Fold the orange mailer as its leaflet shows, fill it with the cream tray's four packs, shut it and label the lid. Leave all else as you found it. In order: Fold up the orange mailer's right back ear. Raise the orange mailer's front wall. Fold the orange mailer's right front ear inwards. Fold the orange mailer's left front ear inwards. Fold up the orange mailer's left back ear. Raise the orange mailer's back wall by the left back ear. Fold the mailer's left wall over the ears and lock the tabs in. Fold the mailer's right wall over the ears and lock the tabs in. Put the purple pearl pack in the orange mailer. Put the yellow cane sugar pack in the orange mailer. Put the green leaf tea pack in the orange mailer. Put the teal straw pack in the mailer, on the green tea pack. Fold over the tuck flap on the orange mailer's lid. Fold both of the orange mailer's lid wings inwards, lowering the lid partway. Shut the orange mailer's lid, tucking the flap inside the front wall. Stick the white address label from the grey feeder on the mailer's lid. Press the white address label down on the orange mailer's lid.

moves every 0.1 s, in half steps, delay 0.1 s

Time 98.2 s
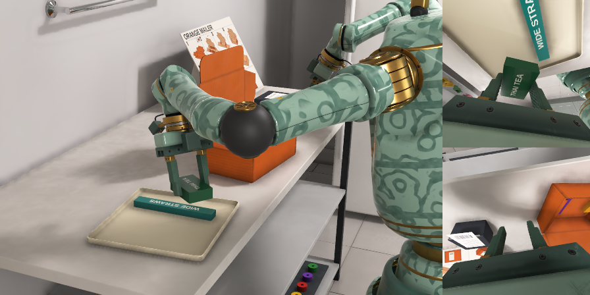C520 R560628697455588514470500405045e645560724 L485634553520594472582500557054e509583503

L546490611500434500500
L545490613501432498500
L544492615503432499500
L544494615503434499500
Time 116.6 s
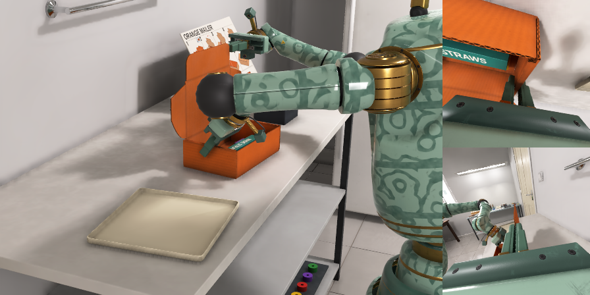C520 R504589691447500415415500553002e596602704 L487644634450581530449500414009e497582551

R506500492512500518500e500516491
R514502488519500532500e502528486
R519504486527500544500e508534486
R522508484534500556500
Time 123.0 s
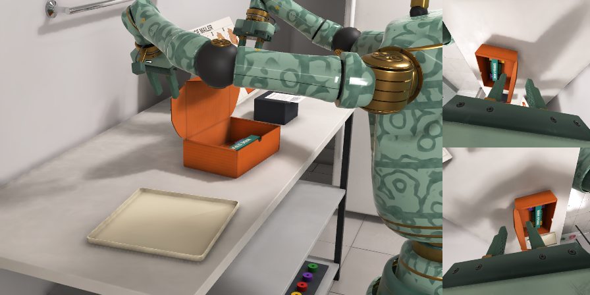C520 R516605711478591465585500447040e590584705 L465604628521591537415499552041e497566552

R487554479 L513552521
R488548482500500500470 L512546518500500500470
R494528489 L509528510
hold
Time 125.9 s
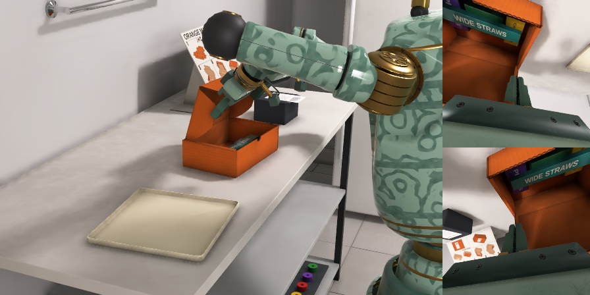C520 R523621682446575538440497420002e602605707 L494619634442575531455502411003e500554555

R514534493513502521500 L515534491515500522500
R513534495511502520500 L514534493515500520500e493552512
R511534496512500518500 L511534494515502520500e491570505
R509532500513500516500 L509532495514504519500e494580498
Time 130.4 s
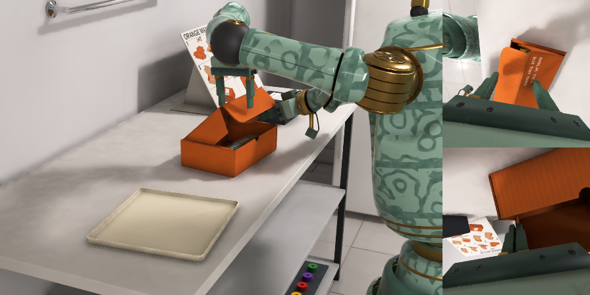C520 R528633679424543549445496417002e616616708 L507615644507600496413508549072e504560575

R508502497500502500500 L500512500504500506500
R523500488500502500500 L503510499
R535498480
R537496479
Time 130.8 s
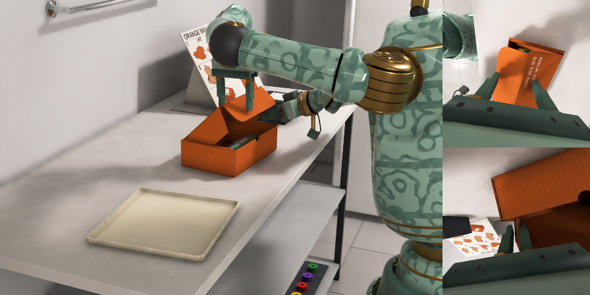C520 R530634678424544549444496417012e617617707 L507616644504600498413505550070e503561574

R534496486
R531496505
R528494525e531482524 L501504498500500500497
R529488549e545460541 L501506498503500503500
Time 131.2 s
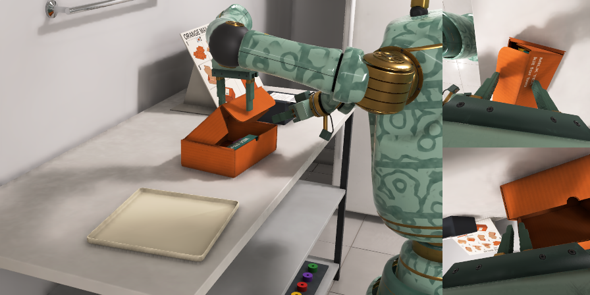C520 R538633676425544549444496417012e621620706 L507616644504600498413505550070e503561574

R534482572505500498505e563442551 L501508498507500509489
R548478590529494489500e577428553 L503514499510500517500
R558476603553490479504e586420548 L503520499513500525493
R562476608564488473500e592420533 L503524497514500528500
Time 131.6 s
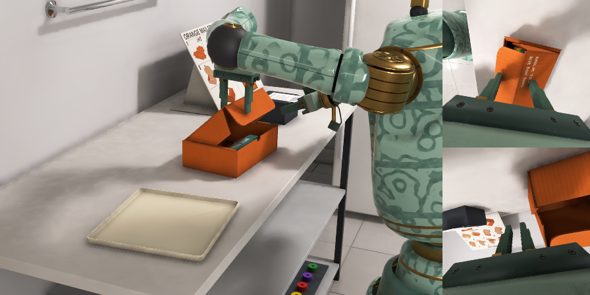C520 R546630690425542551446506416017e634608716 L507618644496600503413495550058e502561571

R560478604567488472505e593426521 L503524497515500526495
R554490593566488474500e582442507 L506524496514500523500
R546502581566490474505e568462499 L506524496511500520497
R538514569567490472500e550476495 L506524496509500515500
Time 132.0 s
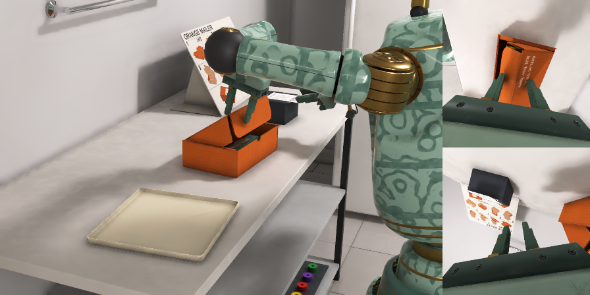C520 R559626712427530562460555426026e654592721 L508623644476596514416473548047e501563568

R534522558567488472504e537484494 L506524496505500509500
R532526553566488474500 L507522494498500499500
R530526548560490476500 L506518496495500491500
R519516528538494484500 L503512497495500491500
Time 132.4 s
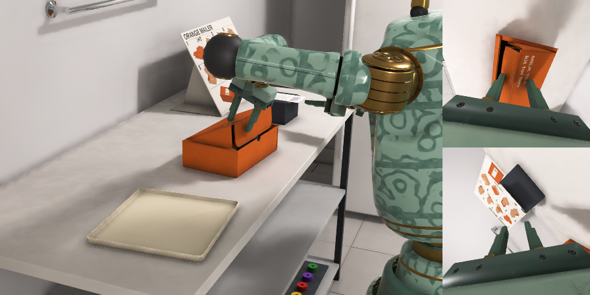C520 R567630725426513566481590461035e663588720 L509628643470594518419465546046e500566567

R505504509513498495500
R500500500
R499500497500500500500 L500502500
hold
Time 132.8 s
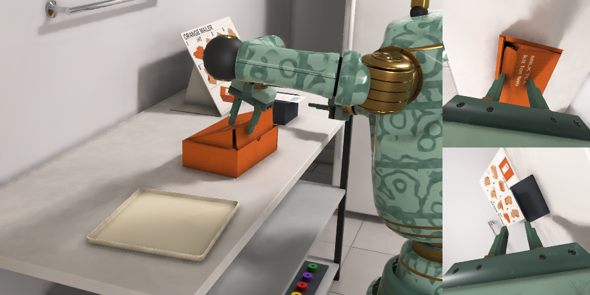C520 R569632729425507565489596476035e665588719 L510629643473595516418468547046e500566567

R500498500
R502500505504500500505 L501502498497500497506
R513512521526494490500 L506512496490500483500
R522522536548490479500 L512520492480500465500
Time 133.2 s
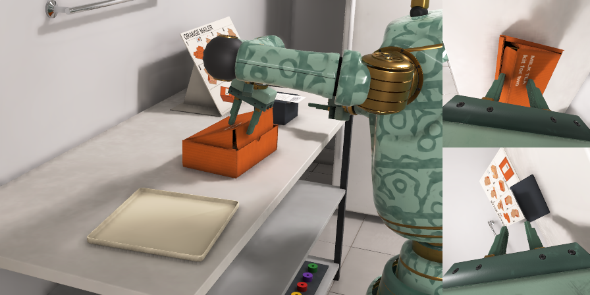C520 R569632729425507565489597478040e665588719 L510629643473595515417469547046e500566567

R517516527537494485500 L512524492475500457500
R507504509513498495500 L509522495474500454500
L505518498478500460500
L502516501484500471500
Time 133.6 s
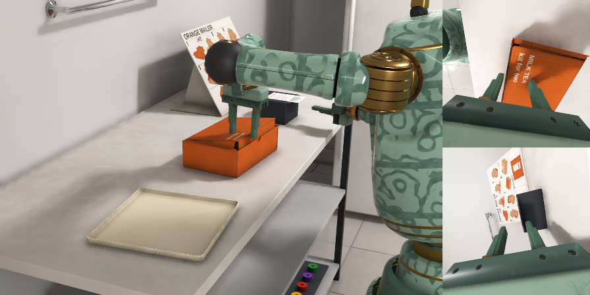C520 R572636734422500562500600500040e667588719 L512634641501600499413502549052e501570571

L502516501492500483500
L500516500
hold
hold
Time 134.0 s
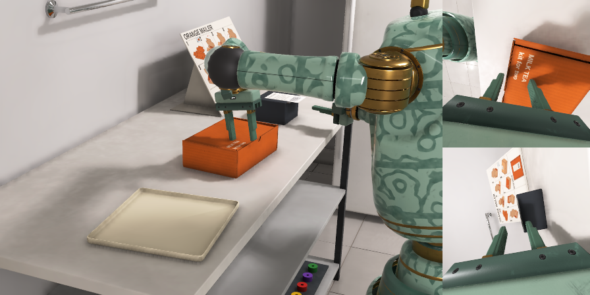C520 R572635734422500562500600500040e667588719 L512637641515599492414517549051e502573575

hold
hold
hold
R483510514500500500495 L498478504501500498500
R468518528500500500491 L494450515505500498490
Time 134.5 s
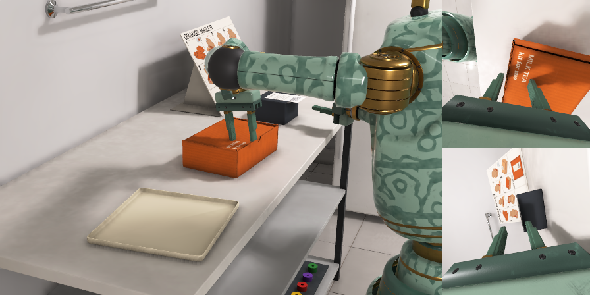C520 R573635734422500562500600500040e667588719 L512637641514599492414516549051e502573574

R465514531 L481432544520500498500
R469506526500502500497e471506507 L469430572536498498490
R471500522 L460430587544496499500
R473498521 L458436587544496499500
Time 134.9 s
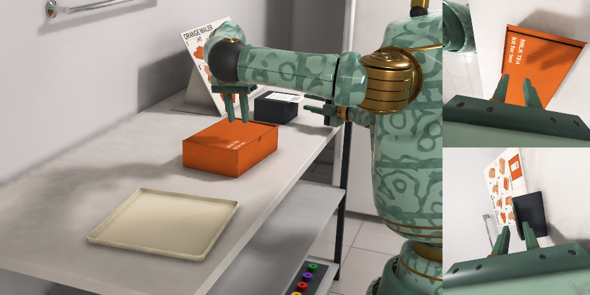C520 R566639740422500562500600500028e661591720 L508625650515599506414510550030e503569575

R486498513 L474458556529498499500
R497498503500500500472
L499496502504500502500
R501500498
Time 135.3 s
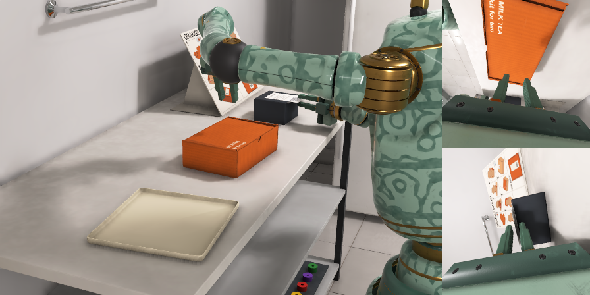C520 R562639743422500563500600500000e658591721 L503616663516595526413501550030e503570577

hold
hold
hold
R517486490
R537470479
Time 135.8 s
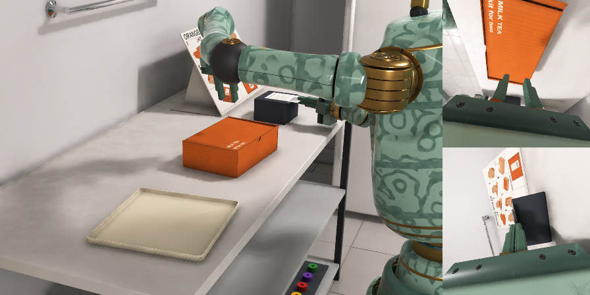C520 R562638743422499563500600500000e658591721 L502616662515595527413500550030e503570576

R555456463
R549452452
R506460431
R457470412500502500500
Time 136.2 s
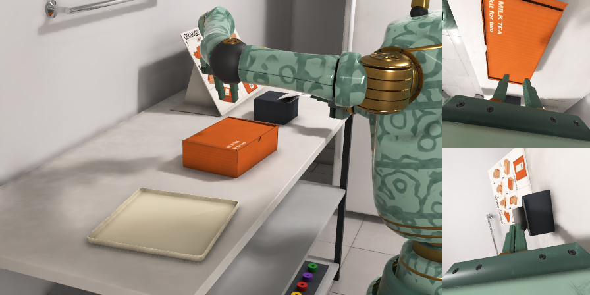C520 R571631736422500563500600500000e668586719 L503616662515595527413500550030e503570576

R428476404e411546514 L500500500
R420480402500502500500
R419480404502502501500
R419482404
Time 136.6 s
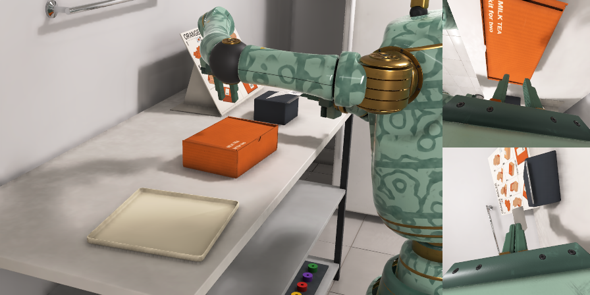C520 R558625717423500564500600500000e652594721 L502616663515595527413500550030e503570577

R419482404500502500500e382570466
R422484403500504500500e381566453
R425488400e386566440
R429498397499502502500e396562427
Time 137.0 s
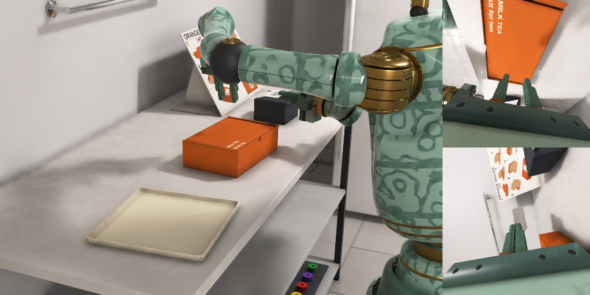C520 R540622696425500566501600501000e627609715 L502616663515595527413500550030e503570577

R435510393e406558416
R443520390e417550410
R447530390e428546404
R453534397e442536407
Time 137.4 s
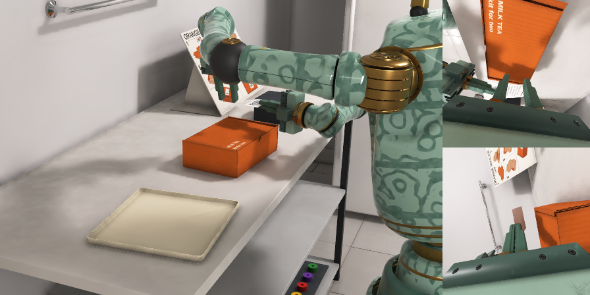C520 R525623674426500567500600500000e606622697 L502616662515595527413500550030e503570577

R474520434e466518442
R492506477
hold
hold
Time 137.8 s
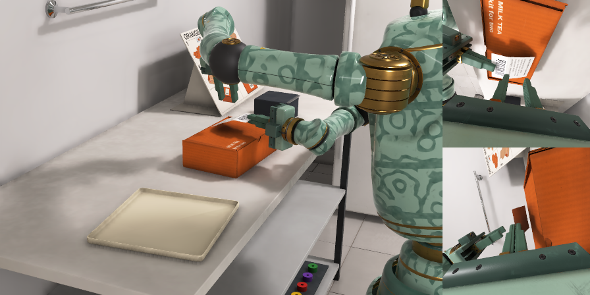C520 R519628659426499567499600500000e598627684 L502616662515595527413500550030e503570577

hold
hold
R502510496496498494500 L500516511500498500492
R501522492494496489500 L497534523500498500484
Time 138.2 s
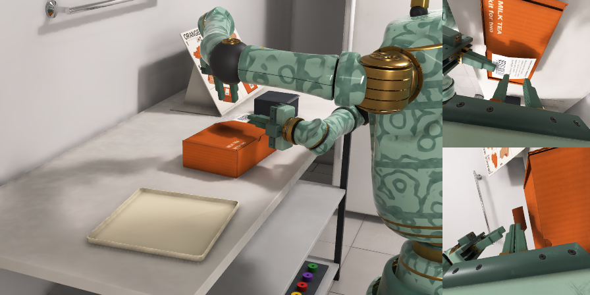C520 R519628660426499567500600500000e598627684 L502616662515595527413500550030e503570577

R503524493494498489500 L493542527
R505522493494500489500 L493540525500498500495
R507520494494500489500 L496540524
R509518495495498491500 L498542521
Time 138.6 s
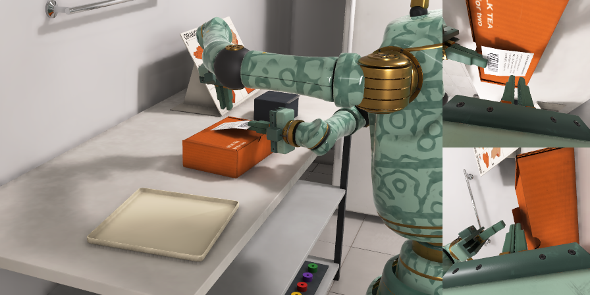C520 R519633658425509566508600496000e599629683 L501624668515595527413500549009e506575582

L497546512
R503504499 L500546504
L500536500
L501526498
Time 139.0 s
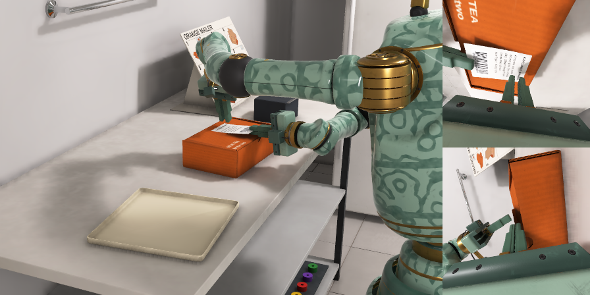C520 R520635658425513565512599494000e600629683 L501634671515595527413500549008e509581586

L501514498
hold
hold
R501496498500500500510
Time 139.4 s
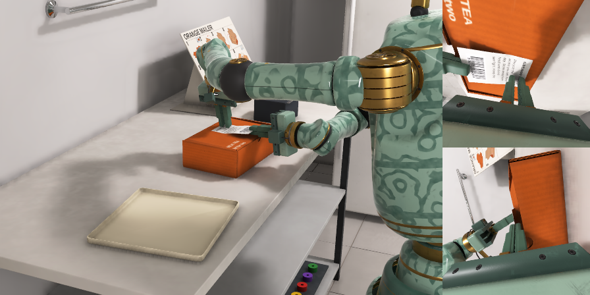C520 R520636658425513565512599494000e600629683 L501637671515595527413500549009e509582586

R503494499500500500508
R510492491
R521498483
R536494468
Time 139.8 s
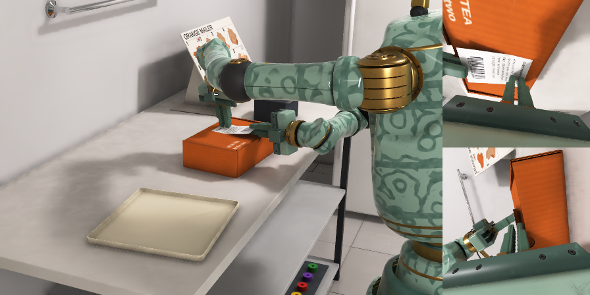C520 R520635658425513565512599494006e600630683 L501637671515595527413500549007e509582585

R543488471500500500510e515520480
R539474510e520504515 L500496500
R533458554500502500521e528486551 L503488497500498500512e494486493
R527452579 L534486482e482484471
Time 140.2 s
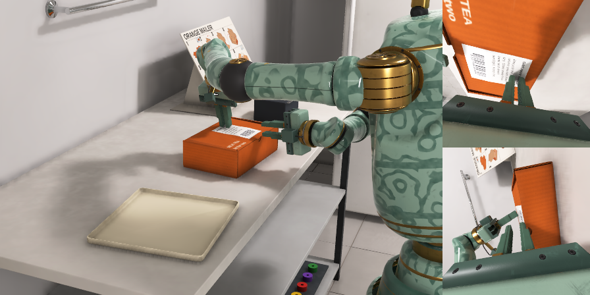C520 R529632654425514564512599493016e604633682 L501637671515595527413500549008e509582586

R524456585500500500521 L560492467500500500500e477490457
R522460586 L546500474
R520464580 L517508490
R513476551 L503512499
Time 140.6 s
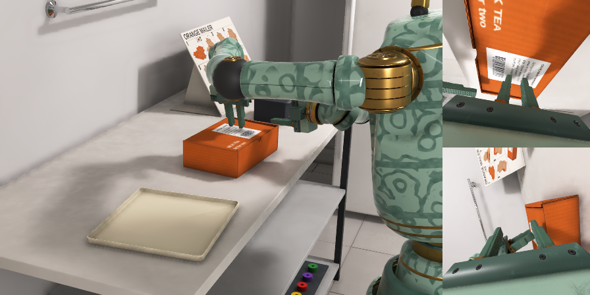C520 R534622672425514564513599493060e612625698 L509635666514595528412499548020e505580579

L500512500
L501506498
L501504498
L501496498
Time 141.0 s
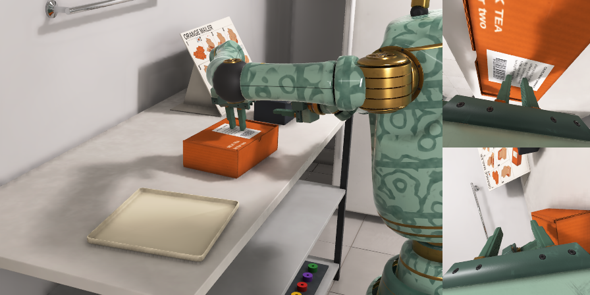C520 R536619678425514565512599493060e616622703 L509637666515595528412500548021e505581579

L501486498500500500540
L503484497500500500540
L506492496500500500540
L505502498500500500513
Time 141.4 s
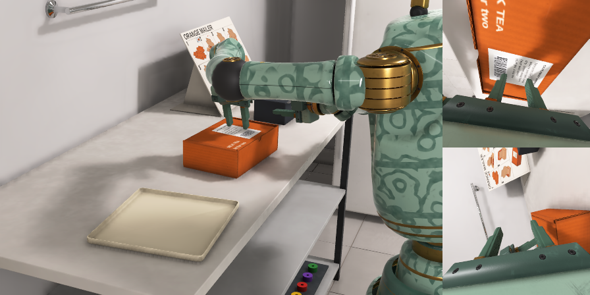C520 R536620678425514565512599493060e616622703 L509635666515595528412500548055e505580579

L503508499
L502512501
L500512500
L500508500
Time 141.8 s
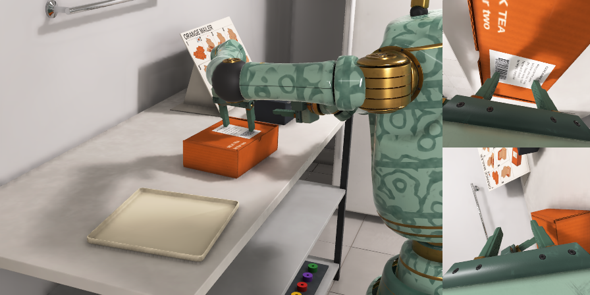C520 R536620678425514565512599493060e616622703 L510637666515595528412500548068e505581579

hold
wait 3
R499500502
hold
hold
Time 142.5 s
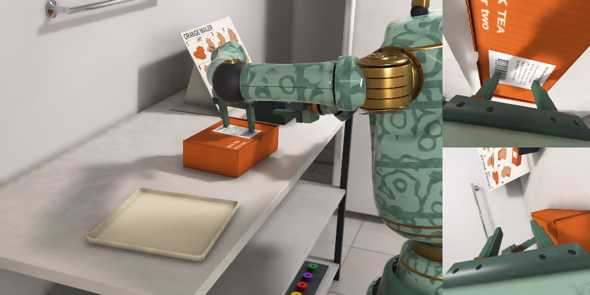C520 R536620678425514565512599493060e616622703 L510637666514595528412499548067e505581578

hold
R515476537 L501472498
R530452572e547444562 L500440491498500499503
R537440586e561426570 L497426466
R536442579502500501500e564428558 L493434436498500499503
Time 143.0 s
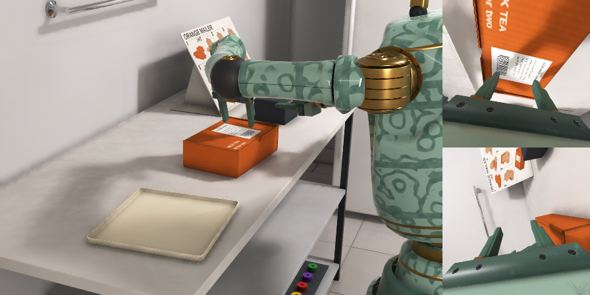C520 R539615686425514565513599493060e621616709 L510631665514595528412499548070e504578578

R521462546e543454532 L488446412
L487458399500500500504
L487464394
L487464394498502499503
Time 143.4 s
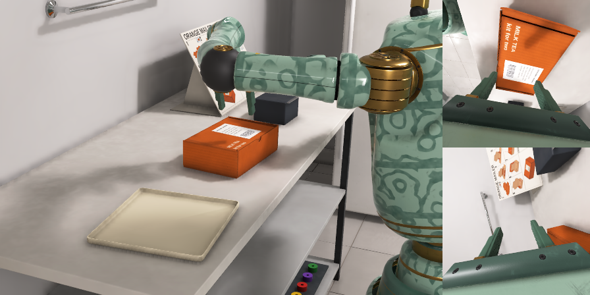C520 R544607697425514565513599494060e630606717 L507619648514595528412499548077e498571561

L487464394
L488466401
L492478438
L497492477
